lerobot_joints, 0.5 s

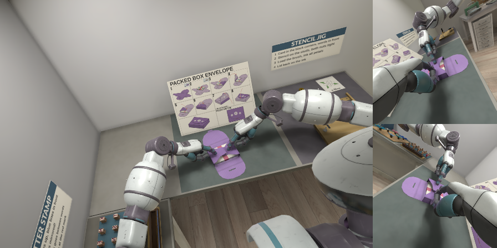R joints 93 37 -68 101 88 -59 -27, 700 25 24, -1 11 -99, 15 98 10, 0, tips 45 96 117, 40 137 149, 7 50 80. L joints 71 57 -39 101 102 -67 -48, 688 257 27, 1 -18 -98, -26 95 -17, 0, tips 44 -96 117, 40 -136 150, 8 -50 81. Torso joints 367. Base. Camera -7 311 991, 70 -4 -71, -26 -95 -20
{"right_j1.pos": 93.5, "right_j2.pos": 36.7, "right_j3.pos": -68.4, "right_j4.pos": 100.5, "right_j5.pos": 88.1, "right_j6.pos": -58.8, "right_j7.pos": -27.0, "right_grip.pos": 0, "right_thumb_x.pos": 44.6, "right_thumb_y.pos": 96.1, "right_thumb_z.pos": 116.9, "right_index_x.pos": 40.4, "right_index_y.pos": 137.4, "right_index_z.pos": 149.0, "right_middle_x.pos": 7.3, "right_middle_y.pos": 50.4, "right_middle_z.pos": 79.7, "left_j1.pos": 70.8, "left_j2.pos": 57.4, "left_j3.pos": -39.1, "left_j4.pos": 101.0, "left_j5.pos": 101.6, "left_j6.pos": -67.1, "left_j7.pos": -48.5, "left_grip.pos": 0, "left_thumb_x.pos": 44.1, "left_thumb_y.pos": -95.8, "left_thumb_z.pos": 117.3, "left_index_x.pos": 40.1, "left_index_y.pos": -135.6, "left_index_z.pos": 149.7, "left_middle_x.pos": 7.9, "left_middle_y.pos": -50.4, "left_middle_z.pos": 80.6, "t1.pos": 367.4, "forward.pos": 0.0, "left.pos": 0.0, "turn_left.pos": 0.0}

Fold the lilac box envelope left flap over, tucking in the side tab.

{"right_j1.pos": 93.5, "right_j2.pos": 36.6, "right_j3.pos": -68.5, "right_j4.pos": 100.5, "right_j5.pos": 87.9, "right_j6.pos": -58.9, "right_j7.pos": -26.9, "right_grip.pos": 0, "right_thumb_x.pos": 44.6, "right_thumb_y.pos": 96.0, "right_thumb_z.pos": 116.8, "right_index_x.pos": 40.1, "right_index_y.pos": 135.5, "right_index_z.pos": 149.4, "right_middle_x.pos": 7.3, "right_middle_y.pos": 49.8, "right_middle_z.pos": 79.9, "left_j1.pos": 70.9, "left_j2.pos": 57.2, "left_j3.pos": -39.2, "left_j4.pos": 100.9, "left_j5.pos": 101.4, "left_j6.pos": -67.1, "left_j7.pos": -48.5, "left_grip.pos": 0, "left_thumb_x.pos": 44.2, "left_thumb_y.pos": -95.9, "left_thumb_z.pos": 117.1, "left_index_x.pos": 40.2, "left_index_y.pos": -135.8, "left_index_z.pos": 150.4, "left_middle_x.pos": 7.9, "left_middle_y.pos": -50.4, "left_middle_z.pos": 80.5, "t1.pos": 367.4, "forward.pos": 0.0, "left.pos": 0.0, "turn_left.pos": 0.0}
